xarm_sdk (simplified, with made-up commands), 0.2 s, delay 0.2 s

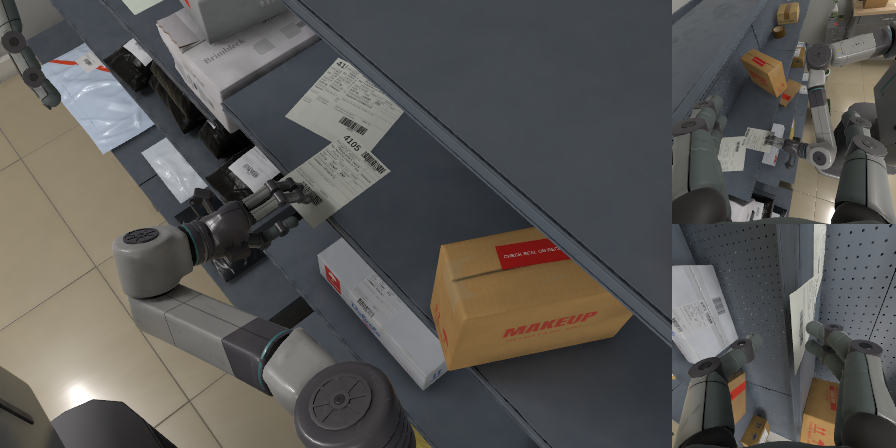R 498 178 1182, 93 -8 -36, 36 -4 93, 47, tips 0 -33 146, 12 32 147, -12 32 147. L 360 221 1598, 29 -79 -55, -96 -21 -21, 126, tips 0 75 145, 12 -74 147, -12 -74 147. Camera 258 -295 2040, 28 42 -87, 78 -63 -5
right.set_servo_cartesian([498.5, 177.9, 1182.2, 111.1, -0.3, 85.1])
right.set_gripper_position(320)
right.move_thumb(0.0, -32.6, 146.0)
right.move_index(11.5, 32.0, 146.7)
right.move_middle(-11.5, 31.9, 146.7)
left.set_servo_cartesian([359.8, 220.9, 1598.1, -159.2, -54.1, -95.0])
left.set_gripper_position(850)
left.move_thumb(0.0, 75.2, 145.4)
left.move_index(11.5, -74.1, 146.5)
left.move_middle(-11.5, -74.1, 146.5)

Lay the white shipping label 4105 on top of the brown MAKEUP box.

right.set_servo_cartesian([500.6, 177.0, 1185.2, 100.2, 0.1, 86.5])
right.set_gripper_position(216)
right.move_thumb(0.0, -23.5, 146.1)
right.move_index(11.5, 24.2, 146.7)
right.move_middle(-11.5, 24.1, 146.7)
left.set_servo_cartesian([359.8, 221.0, 1598.2, -159.1, -54.0, -95.1])
